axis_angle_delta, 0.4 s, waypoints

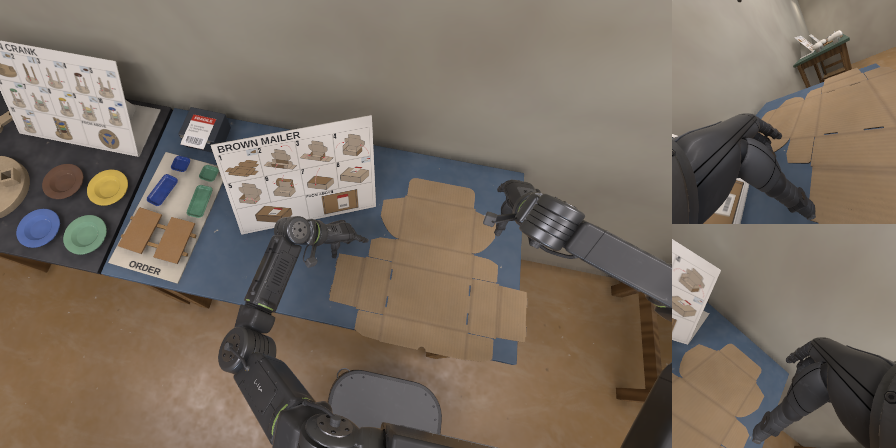R 566 -42 377, 0 0 -100, 100 0 0, 60, tips 13 -11 103, 13 88 104, 5 37 63, -8 34 56, -18 33 50. L 513 248 92, -7 -34 -94, -56 79 -24, 60, tips 13 11 103, 13 -88 104, 5 -37 63, -9 -34 56, -18 -33 50. Base. Camera 191 230 1098, 35 7 -93, 21 -98 1

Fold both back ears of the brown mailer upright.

right position: 0.0 0.0 0.0; rotation: 0.94 0.24 0.23 0.1; gripper: 6.0; thumb: 0.0 0.0 0.0; index: 0.0 0.1 0.0; middle: 0.0 0.0 0.0; ring: 0.0 0.0 0.0; little: 0.0 0.0 0.0
left position: 4.9 -6.6 -2.0; rotation: 0.39 -0.46 -0.80 25.2; gripper: 6.0; thumb: 0.0 0.0 0.0; index: 0.0 -0.1 0.0; middle: 0.0 0.0 0.0; ring: 0.0 0.0 0.0; little: 0.0 0.0 0.0
base: 0.0 0.0 0.0
